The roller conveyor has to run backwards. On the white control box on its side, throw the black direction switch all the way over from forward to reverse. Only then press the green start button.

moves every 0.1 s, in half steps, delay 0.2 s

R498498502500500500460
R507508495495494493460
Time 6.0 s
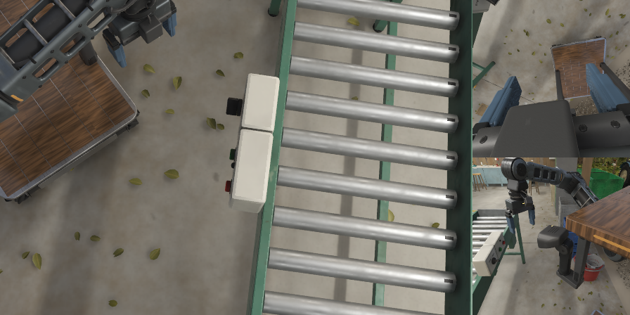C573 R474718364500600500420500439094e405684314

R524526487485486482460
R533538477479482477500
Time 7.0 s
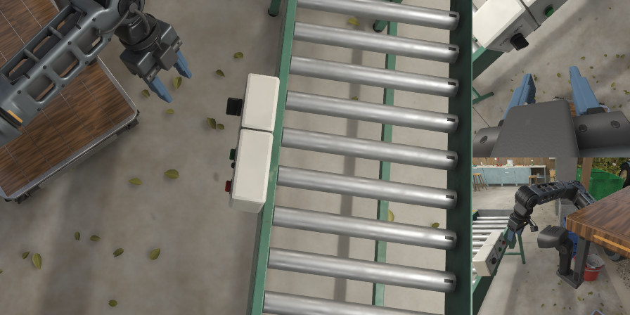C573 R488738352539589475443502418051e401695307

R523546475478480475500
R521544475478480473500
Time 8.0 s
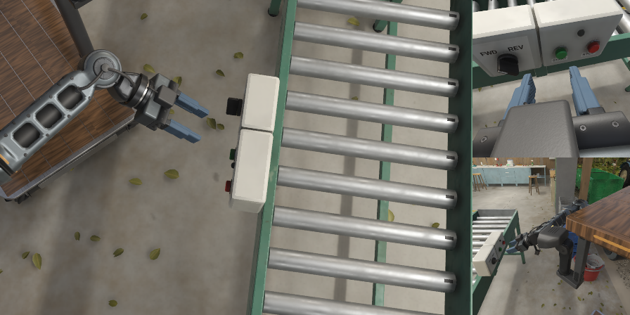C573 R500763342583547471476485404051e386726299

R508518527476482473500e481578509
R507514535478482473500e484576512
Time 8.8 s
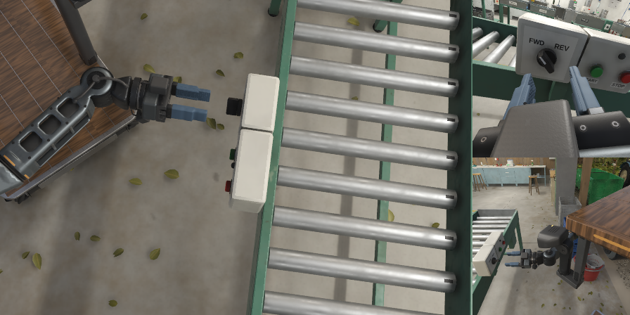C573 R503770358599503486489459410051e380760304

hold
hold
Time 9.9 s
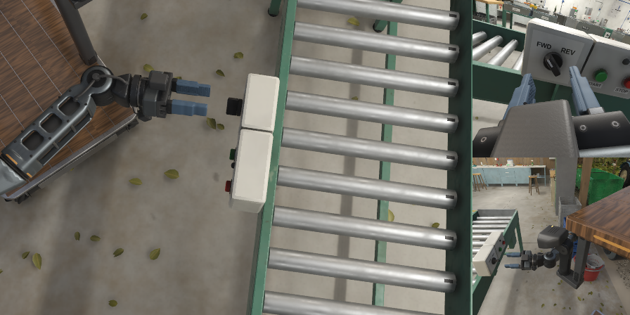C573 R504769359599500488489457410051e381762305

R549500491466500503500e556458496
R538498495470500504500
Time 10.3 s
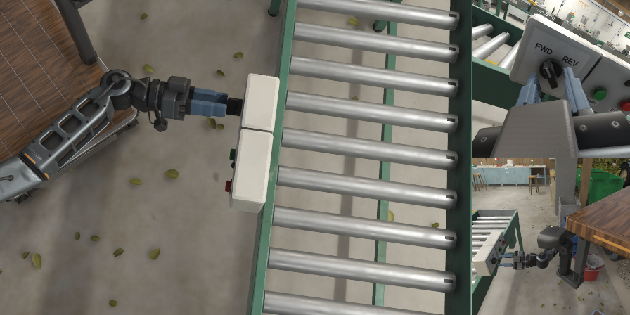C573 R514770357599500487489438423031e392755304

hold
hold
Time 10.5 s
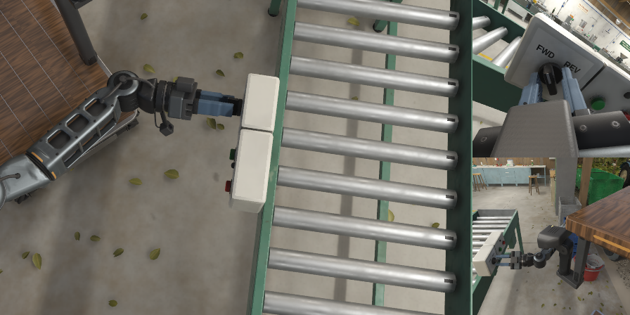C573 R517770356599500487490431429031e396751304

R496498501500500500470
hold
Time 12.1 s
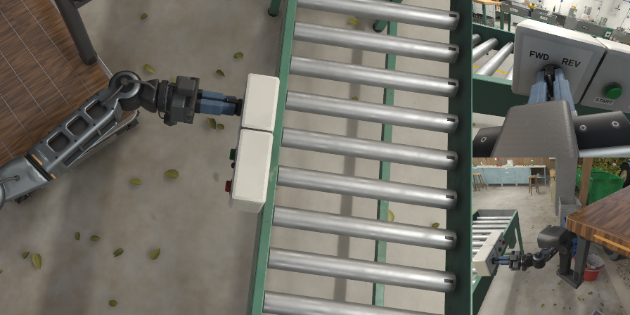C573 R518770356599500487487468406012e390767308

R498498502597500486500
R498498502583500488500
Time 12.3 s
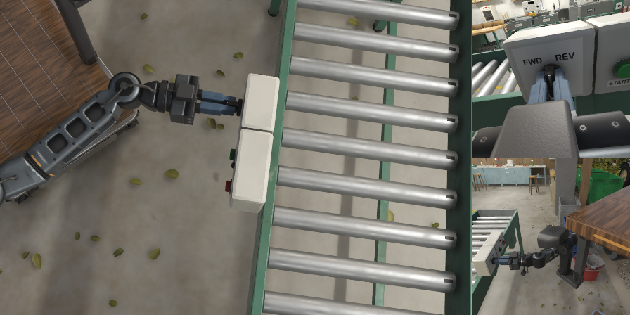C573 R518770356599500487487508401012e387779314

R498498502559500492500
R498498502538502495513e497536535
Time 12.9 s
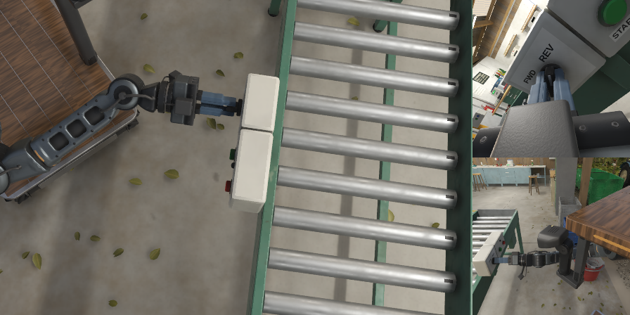C573 R518770356599500487490570430016e383798328

hold
hold
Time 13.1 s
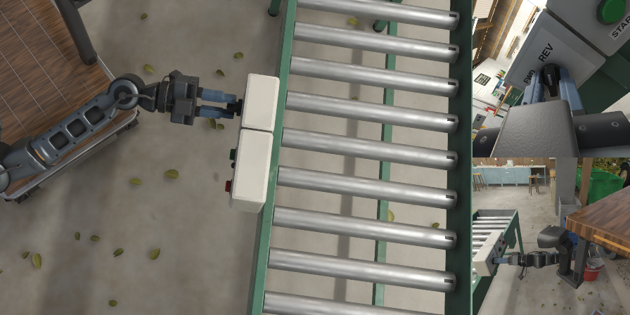C573 R518770356599500486490571430025e383799329

hold
R469496506
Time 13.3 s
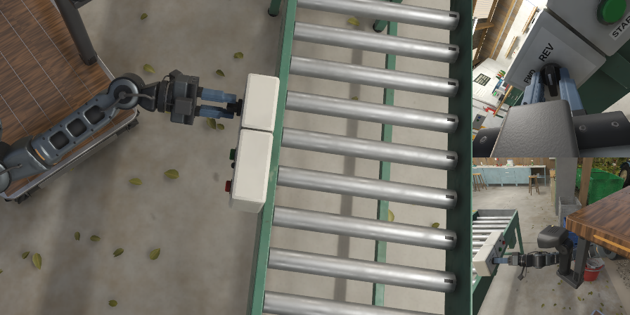C573 R518770356599500486490570430025e383799329

R440496506e445502498
R439498484e434492491
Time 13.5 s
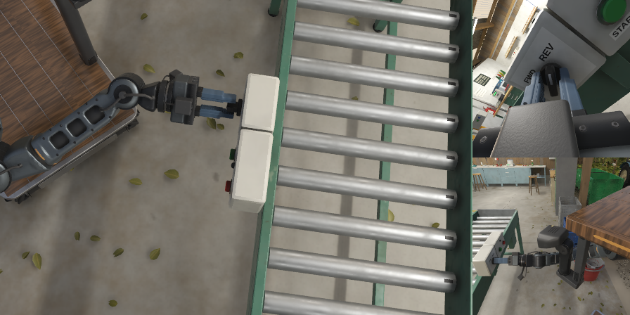C573 R517770356599500486490570430025e383799329

R458500459500500502475
R482502430
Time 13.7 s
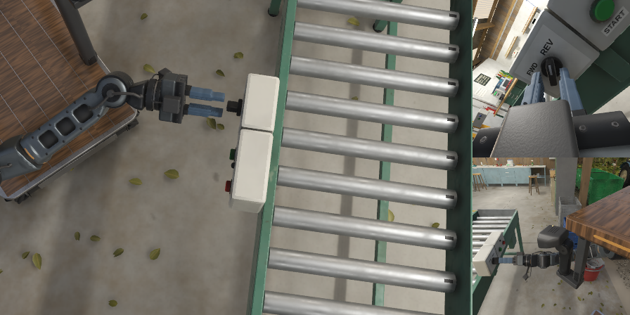C573 R510770357599500486490570430025e377800330

R503504407500498500500
R526504399e491458465
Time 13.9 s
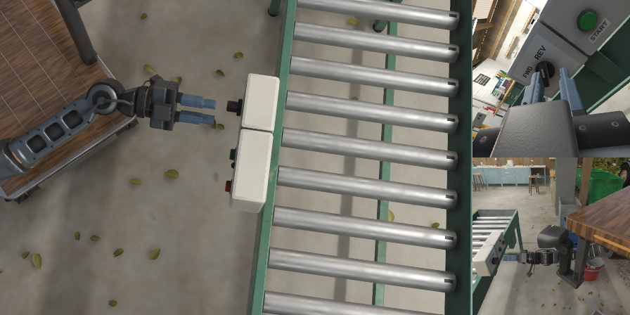C573 R506770351599500486490570430025e371798328

R538502412e513462466
R527500448e515478480
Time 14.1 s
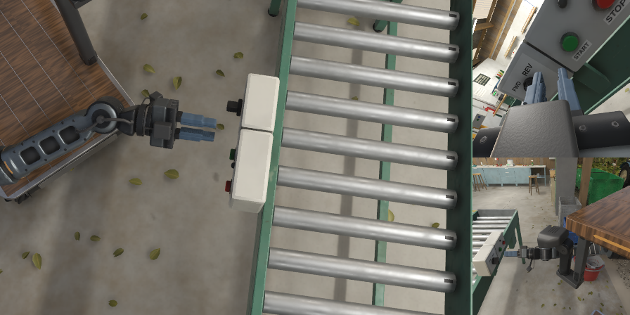C573 R508771340599500487490571430016e367794325

hold
hold
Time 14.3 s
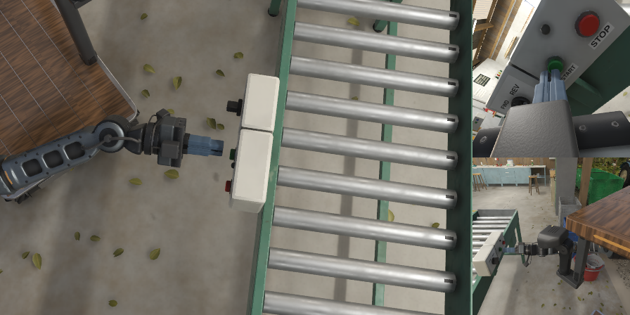C573 R512772331599500487491571430000e368790321

R498496502
hold
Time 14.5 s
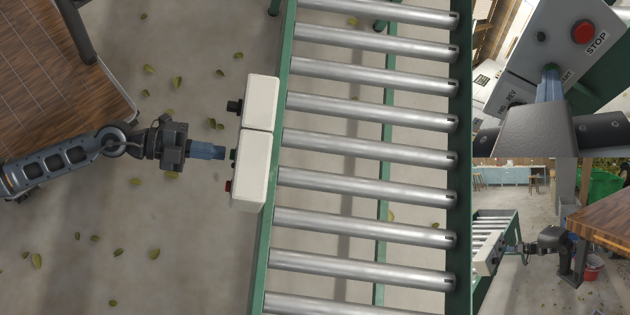C573 R512772331599500487491571430000e369789320

hold
hold
R499498504
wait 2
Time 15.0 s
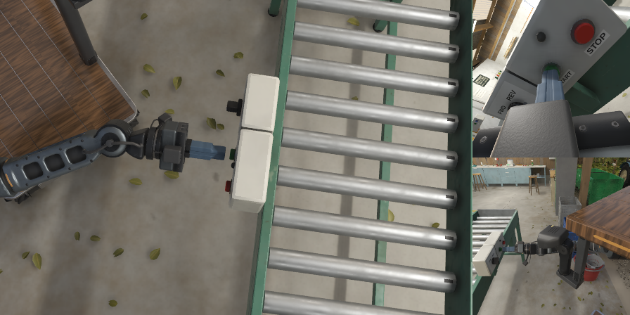C573 R512772330599500487490571430000e369789320

hold
R508496501
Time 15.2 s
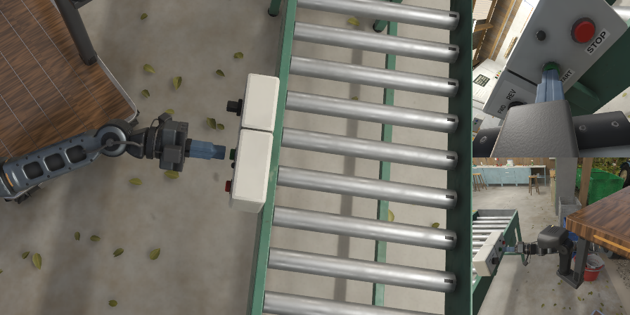C573 R512772331599500487490571430000e369789320

R514496500
R514498500
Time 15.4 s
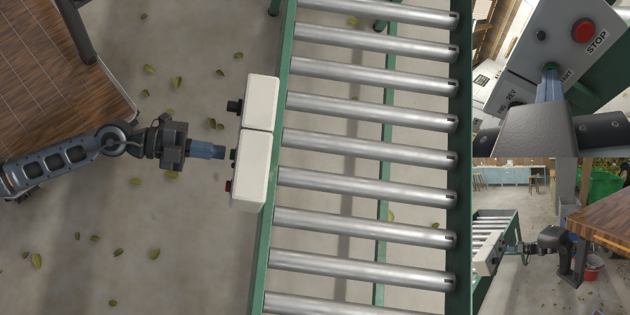C573 R513772331599500487490571430000e369789320

R510496499
R508496499
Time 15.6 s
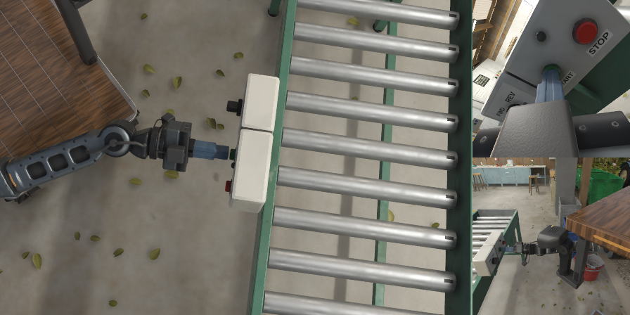C573 R515772331599500487490571430000e370789320

R508496499
hold
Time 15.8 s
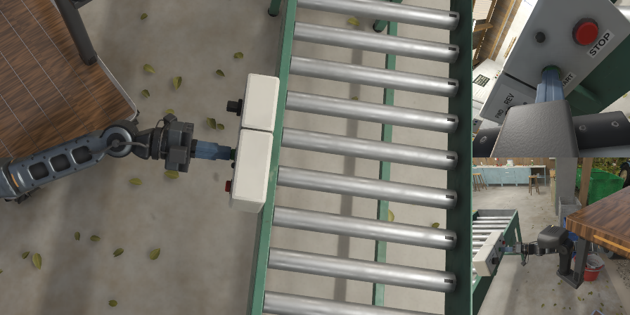C573 R515772330599500487490571430000e371789320

R506496499
R508496499
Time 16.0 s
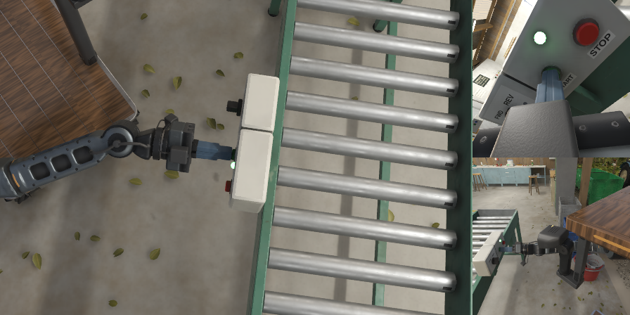C573 R516772330599500487491571430000e372789320

R508496499
R508496499
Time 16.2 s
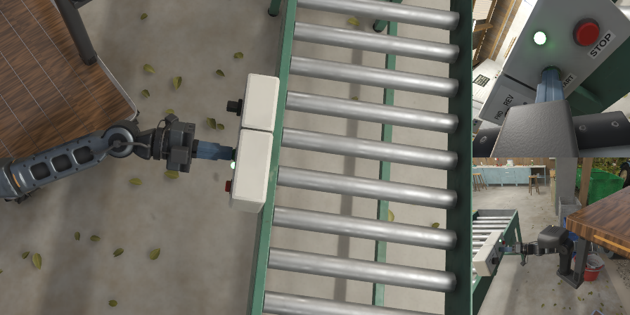C573 R516772330599500487491571430000e372789320

hold
hold
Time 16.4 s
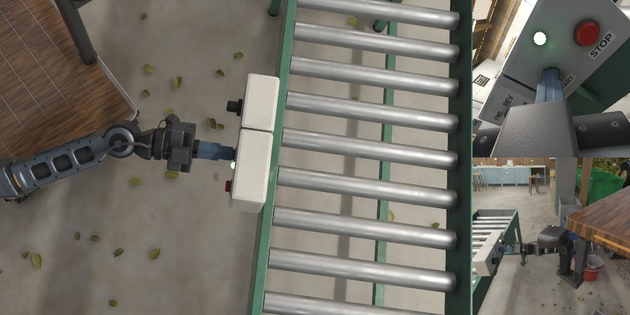C573 R516772330599500487490571430000e373789320

R480496503500502500540
R448496507500502500540
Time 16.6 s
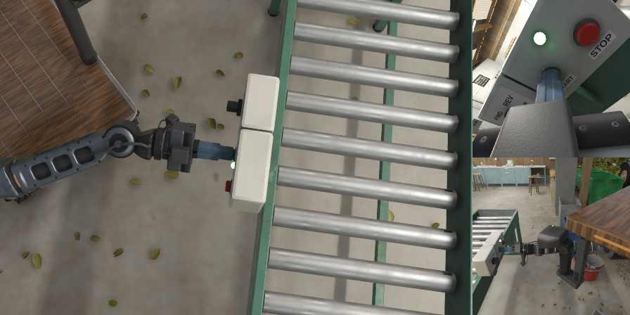C573 R517772330599500487490571430000e373789320

R425496510500500500540e426500508
R413496512500498500540e413494510
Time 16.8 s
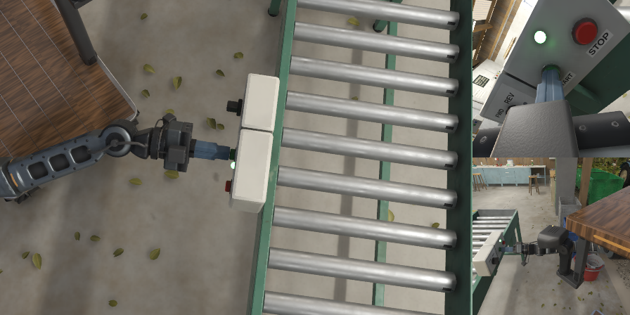C573 R513772331599500486490571430000e371789320

R407496513500500500540e405494517
R413496514500500500540e410494523
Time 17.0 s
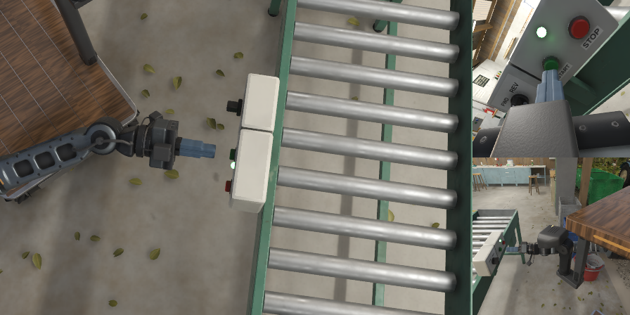C573 R505772332599500486490571430000e364790321

R447496509500500500540e443494514
R480498503500500500540
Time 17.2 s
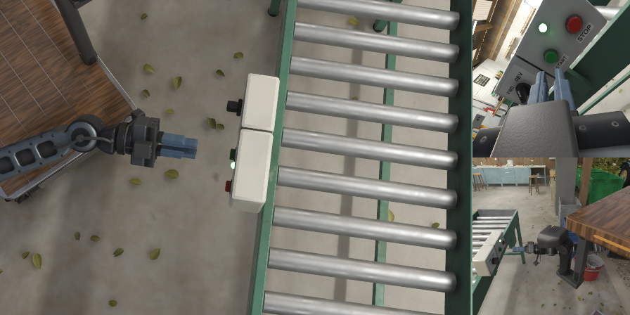C573 R495772333599500486490571430017e353789323

R496498503500500500540
R498496502500500500540
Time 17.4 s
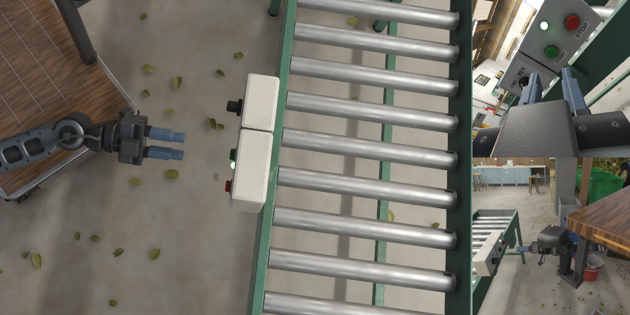C573 R491772334599500486490571430035e347789325

R498496502500500500540
R500496502500500500536
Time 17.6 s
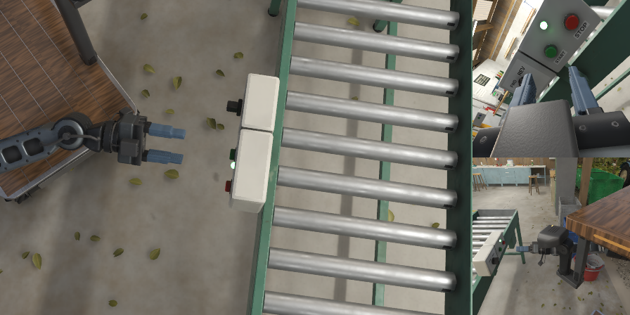C573 R490772334599500486490571430053e346789325

hold
hold
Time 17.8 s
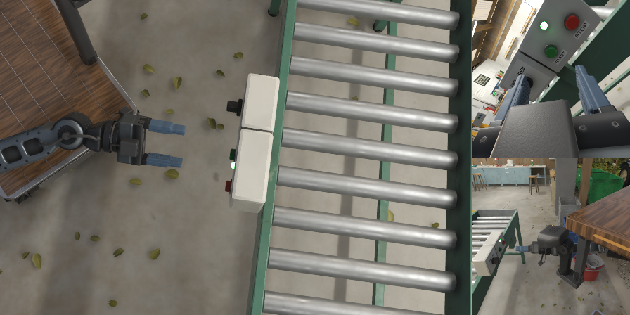C573 R490772334599500486490571430071e346788325

R498498500
hold
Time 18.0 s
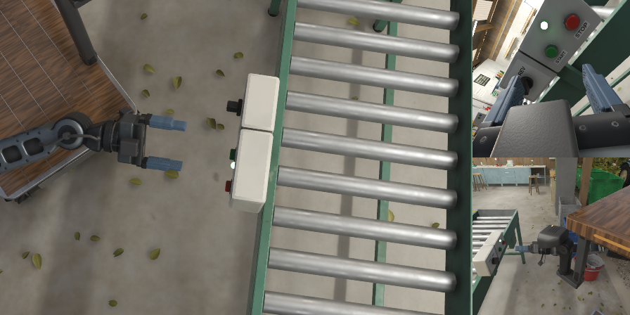C573 R491772334599500486490571430089e346788325

hold
hold
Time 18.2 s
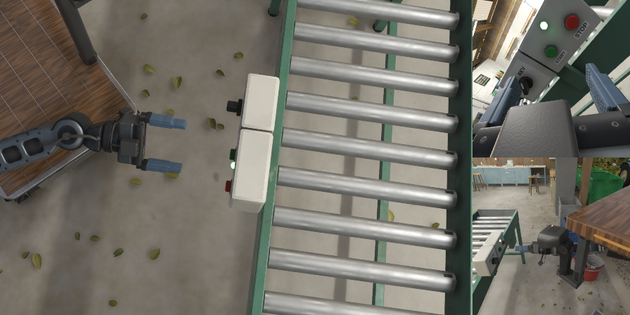C573 R490772334599500486490571430094e346788325

hold
hold
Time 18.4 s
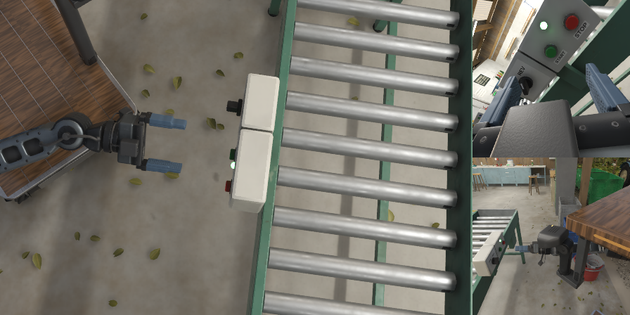C573 R490772334599500486490571430094e346788325

hold
hold
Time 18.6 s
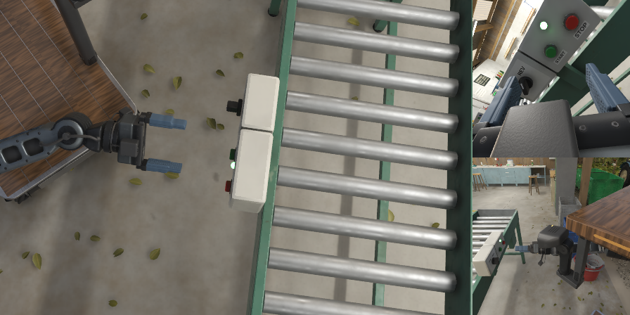C573 R490772334599500486490571430094e346788325

hold
hold
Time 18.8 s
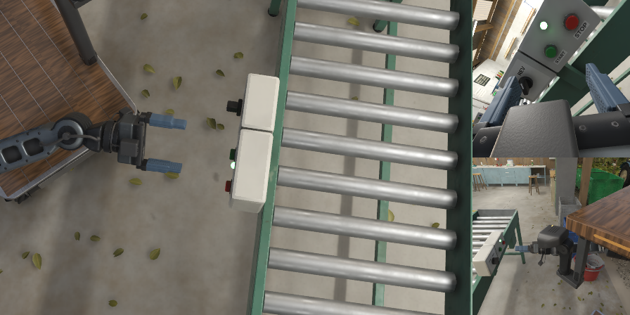C573 R490772334599500486490571430094e346788325

hold
hold
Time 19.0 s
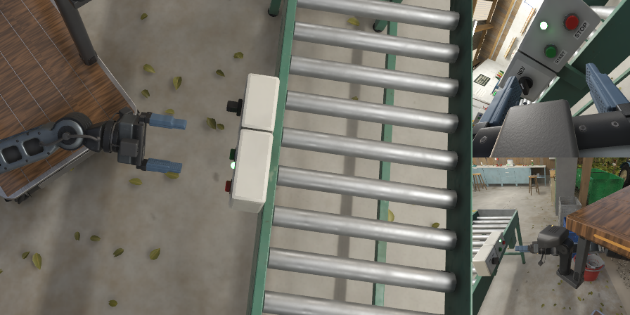C573 R490772334599500486490571430094e346788325

done
